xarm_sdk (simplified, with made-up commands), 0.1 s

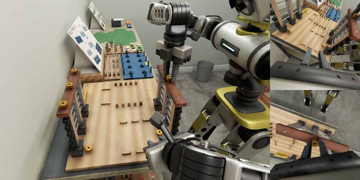R 350 63 1102, 0 0 -100, -54 84 0, 24. L 443 280 1026, 13 -77 -63, -96 -24 10, 24. Base. Camera 538 584 1419, -10 -82 -57, -99 12 -1
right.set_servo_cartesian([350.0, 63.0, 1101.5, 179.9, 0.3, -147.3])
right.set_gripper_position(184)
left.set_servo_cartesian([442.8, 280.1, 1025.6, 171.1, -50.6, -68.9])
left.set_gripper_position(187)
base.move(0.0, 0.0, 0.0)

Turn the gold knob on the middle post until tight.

right.set_servo_cartesian([350.2, 62.9, 1101.5, 179.9, 0.3, -174.5])
right.set_gripper_position(123)
left.set_servo_cartesian([442.7, 280.0, 1025.7, 171.3, -50.6, -69.2])
